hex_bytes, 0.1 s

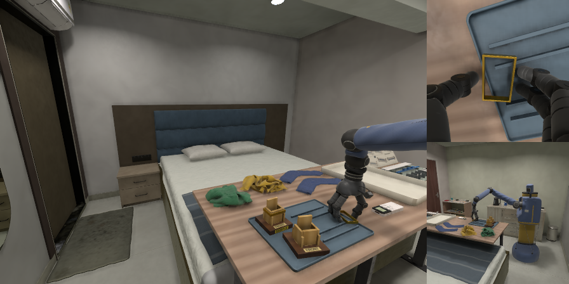R 593 496 684, 0 100 1, -100 0 -6, 60, tips 0 -42 176, 15 40 178, -15 41 178. Base. Head -32 13. Camera 524, 0 22 98, 100 1 0

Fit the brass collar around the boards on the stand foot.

800800800800800800A078008358008007DE8008007DC800800800800800800
